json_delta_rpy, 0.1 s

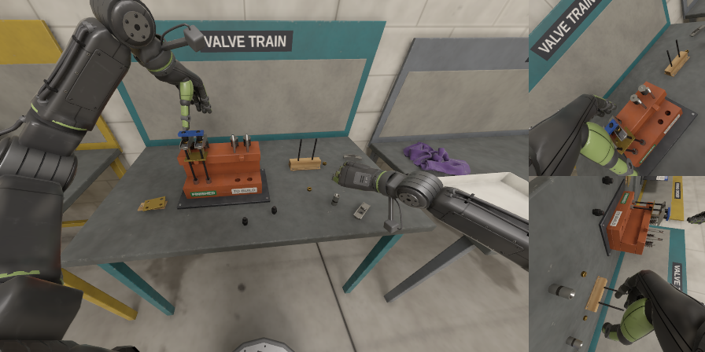R 608 -162 144, 83 -5 -55, 6 100 1, 30, tips 15 16 125, 15 77 126, 6 43 74, -10 40 66, -21 39 60. L 526 287 353, 0 0 -100, -100 0 0, 96, tips 15 12 123, 21 -106 124, 4 -106 125, -13 -107 122, -28 -104 102. Base. Camera 107 17 535, 75 15 -64, 20 -98 0

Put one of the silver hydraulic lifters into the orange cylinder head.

{"right": {"position": {"x": 0.3, "y": 0.3, "z": -5.8}, "rotation": {"roll": -0.3, "pitch": -0.7, "yaw": 0.4}}}
